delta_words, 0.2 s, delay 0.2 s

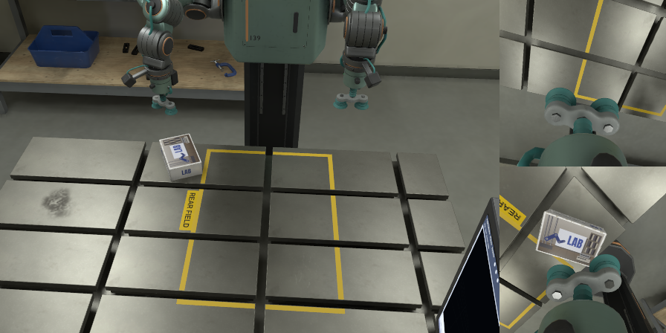R -223 778 1091, 0 100 0, -81 0 59, 40. L 233 676 960, 0 100 0, -100 0 7, 40. Camera 1809, 0 67 74, 100 0 0

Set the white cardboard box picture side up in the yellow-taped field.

R right 17 down 48 near 6 cw 17 L right 0
